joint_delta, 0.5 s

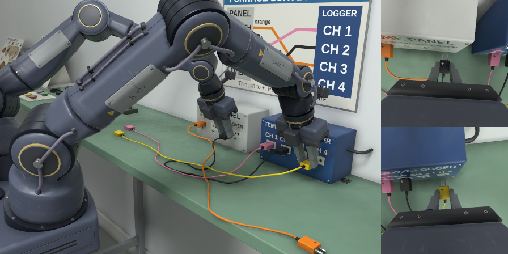R joints 36 37 28 80 -41 42 4, 604 -397 67, 41 0 -91, -1 -100 0, 24. L joints -35 63 2 61 -40 53 55, 608 -115 69, 41 0 -91, -1 -100 0, 24. Torso joints 514. Base. Camera -158 -859 406, 62 73 -29, 76 -65 0

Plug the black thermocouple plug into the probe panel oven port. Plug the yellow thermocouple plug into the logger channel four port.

R473538496433498528490476 L518538508419511526460476 B500500500
